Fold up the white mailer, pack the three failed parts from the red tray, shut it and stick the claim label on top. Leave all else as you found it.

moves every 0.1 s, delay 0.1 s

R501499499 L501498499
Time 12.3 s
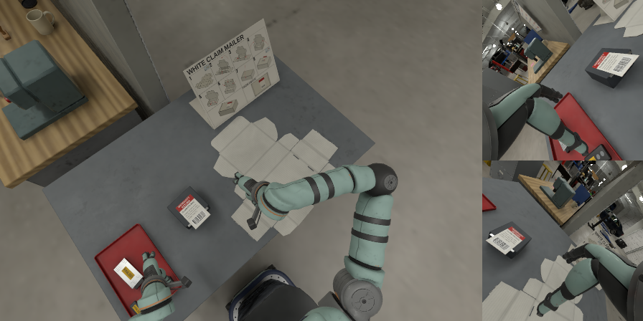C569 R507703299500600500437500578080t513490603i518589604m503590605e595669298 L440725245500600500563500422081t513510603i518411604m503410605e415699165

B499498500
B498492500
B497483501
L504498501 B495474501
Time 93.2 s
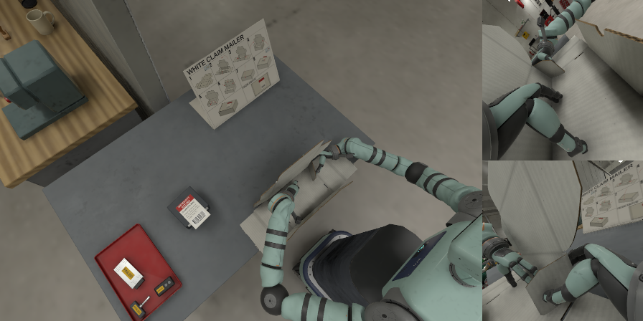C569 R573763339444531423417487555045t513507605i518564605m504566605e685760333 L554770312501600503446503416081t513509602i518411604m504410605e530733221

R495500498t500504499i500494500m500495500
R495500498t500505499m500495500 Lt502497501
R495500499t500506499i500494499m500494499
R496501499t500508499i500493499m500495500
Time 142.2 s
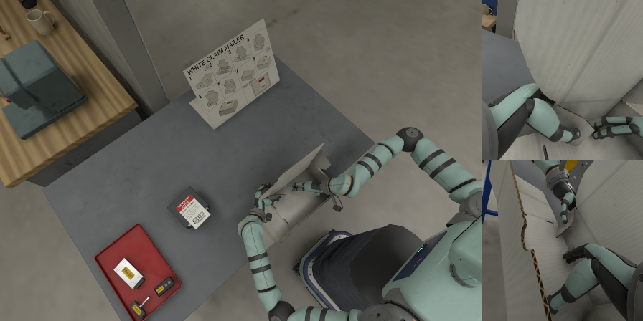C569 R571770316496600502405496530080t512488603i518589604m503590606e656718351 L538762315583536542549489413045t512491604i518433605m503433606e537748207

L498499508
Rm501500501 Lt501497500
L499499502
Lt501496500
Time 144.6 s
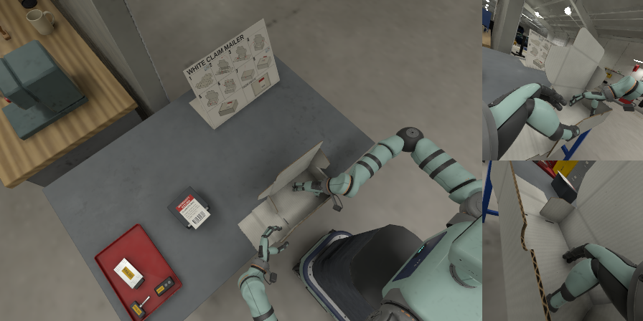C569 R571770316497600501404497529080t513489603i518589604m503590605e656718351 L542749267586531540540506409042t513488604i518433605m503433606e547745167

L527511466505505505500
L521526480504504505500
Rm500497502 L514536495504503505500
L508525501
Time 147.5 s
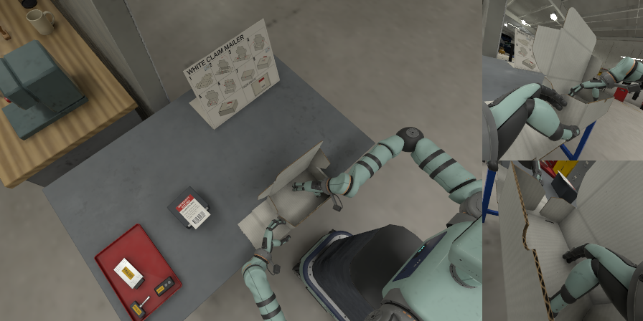C569 R571770316497600501404497529080t513489602i518589604m503590605e655718351 L546761278586536537533517407042t513488604i518435605m503433605e551755176

L519500515
L522499510m500501500
Rm500493502 L523499504
Rm500492503 L520500500i500499500
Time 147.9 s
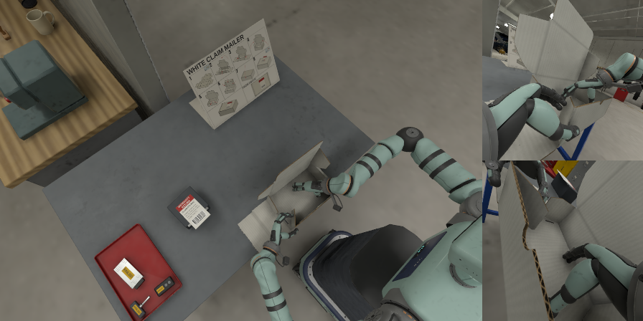C569 R571770316497600501404497529080t513488602i518589604m503590605e655718351 L555761283586536537533517407042t513488604i518433605m503433605e552757179

L516500498
L511500497
L507500497
L504500498
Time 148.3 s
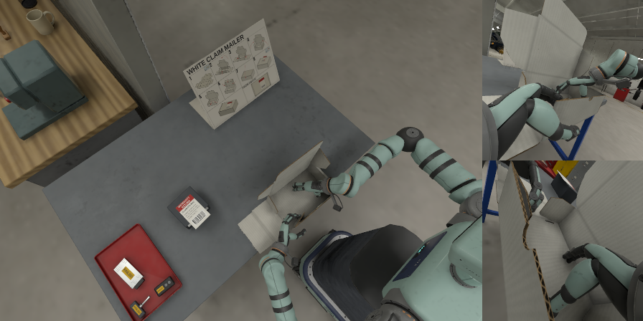C569 R571770316497600501404496529080t513489602i518589604m503590605e656718351 L561761282586536537534517407043t513488604i517432605m503433605e555758176

Li501501500
hold
hold
L494499503
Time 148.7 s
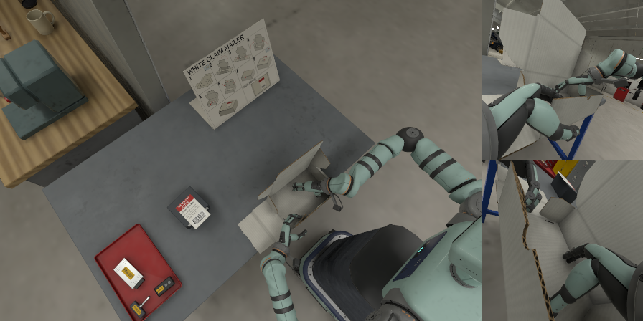C569 R571770316497600501404496529080t513489602i518589604m503590605e656718351 L562761282586536537533517407043t513488604i518432605m503433605e555758175

L486499506i500502500
Rt502505501m500491502 L480499505
L478499501i499502500
L479499497
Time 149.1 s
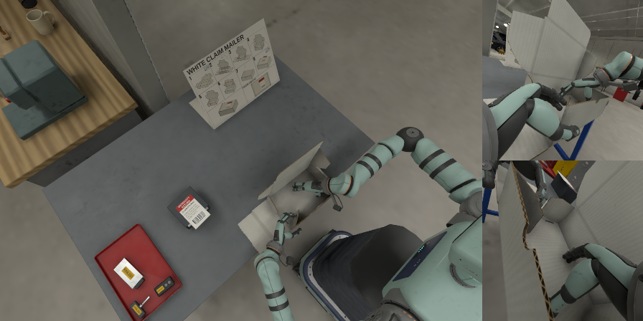C569 R571770316497600501404496529080t513489602i518589604m504590605e656718351 L555761283586536537533517407042t513488604i518433605m503433605e553757178

Rt502506501 L481499494
L484500490i500499500
L486500488i500499500
L485500487
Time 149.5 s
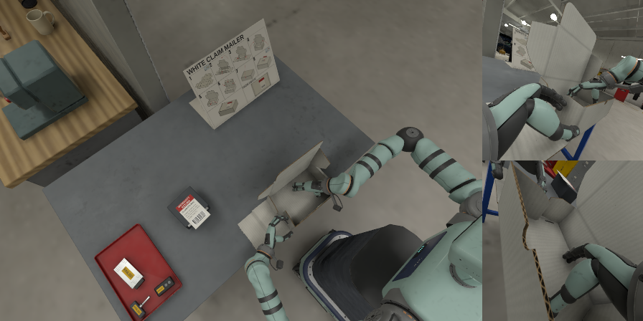C569 R571770316497600501404497529080t513489602i518589604m503590605e656718351 L547761279586536537533517407042t513488604i517434605m503433605e551756178

L484500487
L489500491
Rm500490502
hold
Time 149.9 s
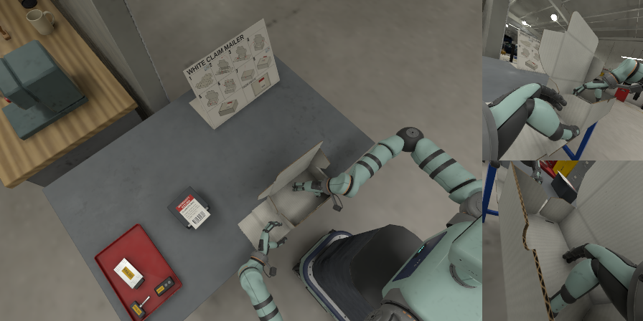C569 R571770316497600501404497529080t513489602i518589604m503590605e656718351 L542761275586536537533517407042t513488604i517433605m503433605e550754176

L500499501
hold
hold
hold
Rm500490503
hold
hold
Rt501506501
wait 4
Rm501489502
hold
hold
hold
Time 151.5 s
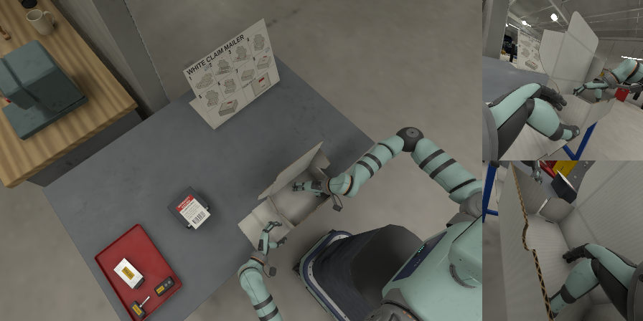C569 R571770316497600501405497530080t513489602i518589604m504590605e656718351 L542761275586536537533517407042t513488604i517433605m503433605e550754176

hold
Rt501507501
hold
Rt501507502 L499500496503499504500
Rm500489503 L498501490507496509500
L497502487510494511500
L497503486511494512500
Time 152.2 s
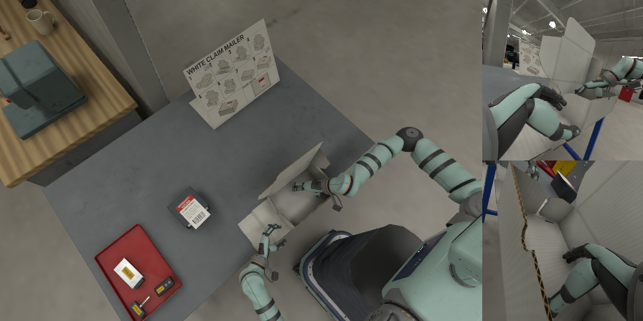C569 R571770316497600501405496530080t513488602i518589604m503589605e655718351 L541762272580540543535527410042t513488604i517433605m503433605e553755173

L498503485511495512500
L499504486510495512500
L498505486510495512500
Rt501506501 L498505486510495513500
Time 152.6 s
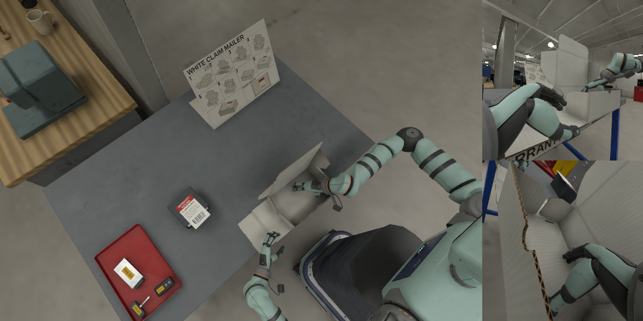C569 R571770316497600501405496530080t513489602i518589604m503590605e655718351 L540764265568546557535547419042t513488604i517433605m503433605e564760169

L498505486510495513500
L498506486510495513500
L498508487510496513500
Rt501505500 L497508488510496513500
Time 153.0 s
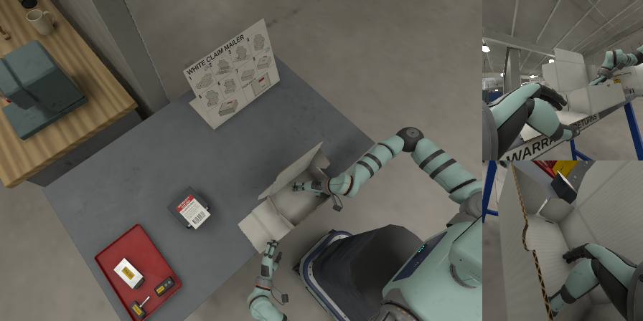C569 R571770316497600501405496530080t513489602i518589604m503590605e655718351 L538767259553549570530566431042t513488604i517433605m503433605e575765168

Rm501489502 L496509488510496513500
L495509489510496513500
L494510490510496513500
Rt501505501 L493511490510496513500
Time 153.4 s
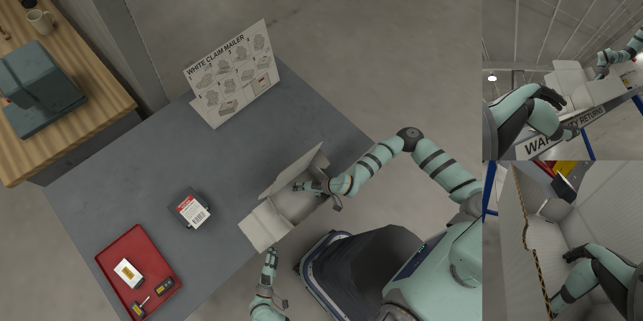C569 R571770316497600501405496530080t513489602i518589604m504590605e655718351 L536771254538546580518581445042t513488604i517433605m503433605e583770171

L492512491509496513500
L491513492509496513500
Rt501506501 L490513492510497513500
L488514493510497514500
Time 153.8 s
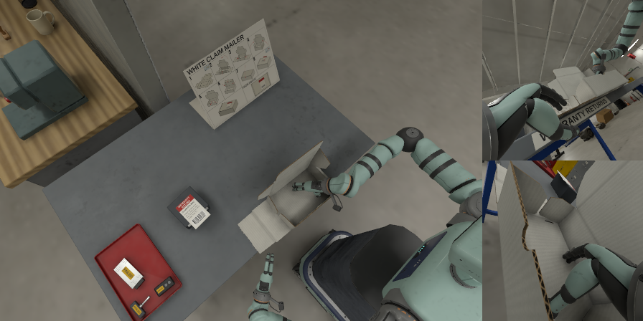C569 R571770316497600501405496530080t513489602i518589604m504590605e655718351 L532776250523539589504591459042t513488604i517433605m503433605e586772176

Rt501506502m500489502 L491511496507497510500
Rt501507502 L496504499
hold
Rm500490502
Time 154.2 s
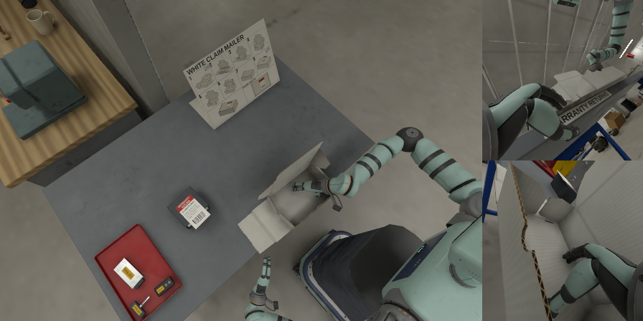C569 R571770316497600501405496530080t513488602i518589604m503589605e655718351 L529780248516534593494594467042t513488604i517433605m503433605e584774180

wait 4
Rt500507501
hold
hold
hold
Rt500506501
hold
Rm501490503
hold
L499500502
L497505505
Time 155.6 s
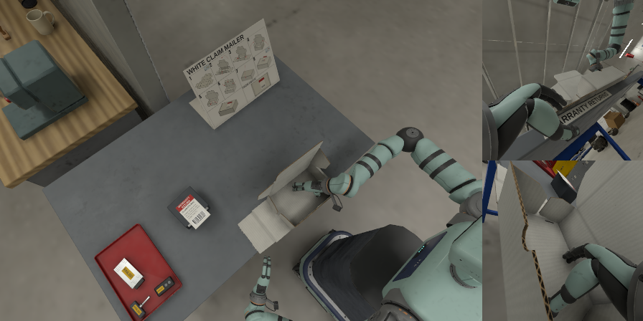C569 R571770316497600501405497530080t513489602i518589604m504590605e655718351 L529780248517534593494594467042t513488604i517433605m503433605e584773180

L494507509t500503500i500497500m500497500
Rt500505501 L490502513
L489495513m500497500
L493489507499500500500t500505500i500496500m500495500
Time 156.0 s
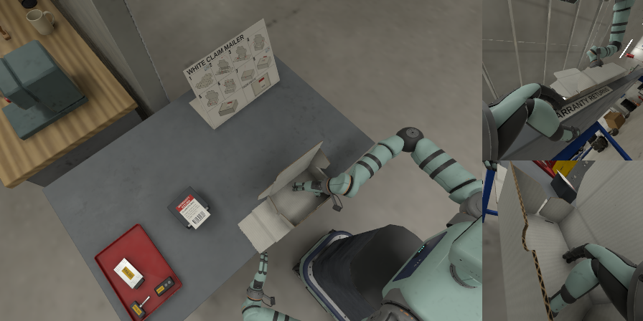C569 R571770316497600501405497530080t513489602i518589604m503590605e655718351 L525782253517534593494594467046t513490604i518431605m504432605e581774183

L498482503t500503500i500498500m500496500
Rm501489502 L503472502497502501500t500507500i500494500m499491500
L505465503495505501500t500502500i500498500m499494500
Rt499504500 L508463506493509501500t500507500i500493500m499489500
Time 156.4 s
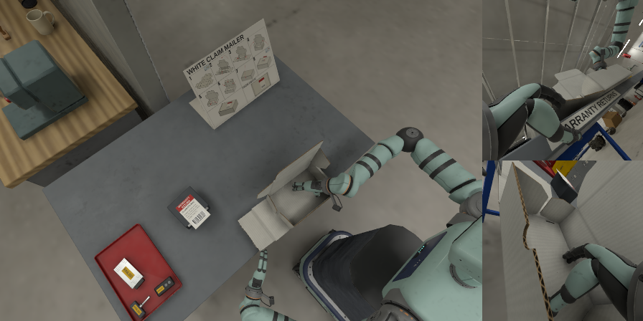C569 R571770316497600501405497530080t513490602i518589604m503590605e655718351 L525772254519537591492593464057t513495604i518426606m504427605e579773182

L510466508491511502500t500503500i500497500m499493500
Rm502489502 L508474509491511503500t500507500i500493500m498487499
L506481509492509503500t500506500i500495500m498488499
L506484508493508503500
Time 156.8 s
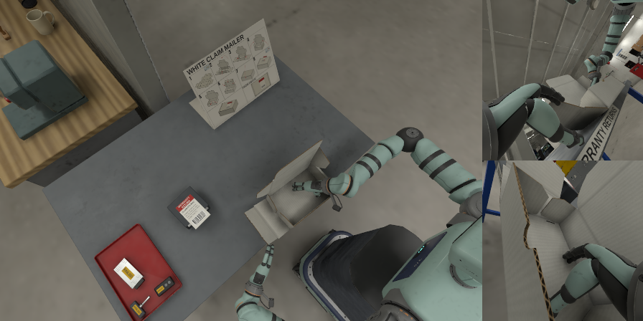C569 R571770316497600501405497530080t514490602i518589604m502591605e655718351 L529760256530549581482587454071t513501604i518419606m504418605e572768176

L505485509492508503500t500503500i500497500m498493499
Rt499505501m502488503 L502488512490508505500t500503500i500496500m499493499
L500490515487508506500m499495500
L499491517486508507500m500498500
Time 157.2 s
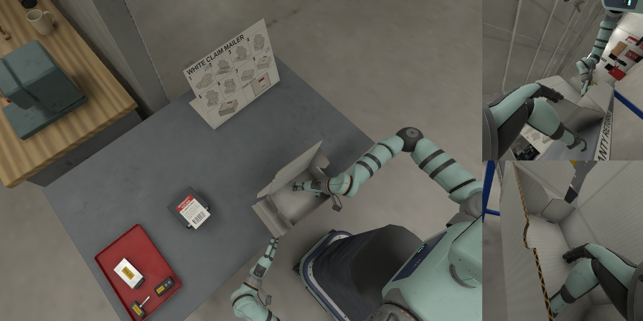C569 R571770316497600501405497530080t514490602i518589604m503590605e655718351 L531755261536562569470578445081t513507604i518414605m502408604e562763175

Rm503488502 L499492516487507508500t500503499i500496499m501502501
Rt498505501m503487502 L498495515489506508500t500503499i500494498m502503501
L498497514490506507500i500494498
Rt498506501 L498497513490506506500
